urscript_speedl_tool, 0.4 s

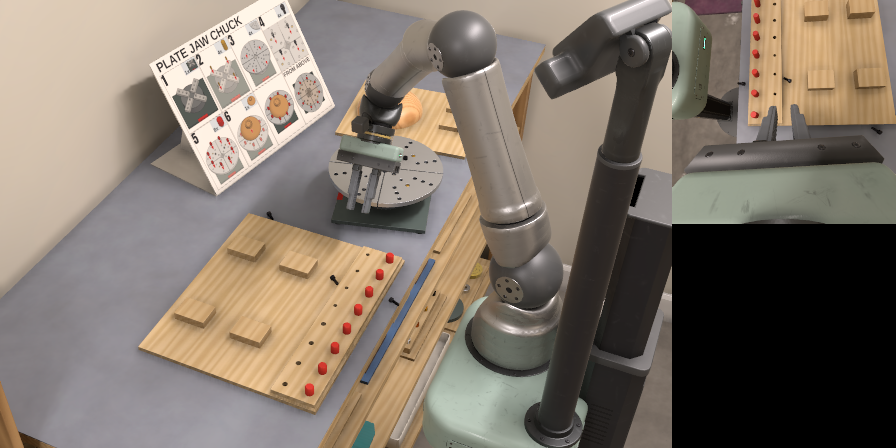R 45 1083 1335, -22 80 -56, -93 0 36, 19. Base. Camera 1205, 0 65 76, 100 0 0

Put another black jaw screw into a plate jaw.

speedl(in_tool([0.082, 0.023, 0.069, 0.74, 0.31, -0.85]), a=5)
rq_move(212)
set_base([0.000, 0.000, 0.000])
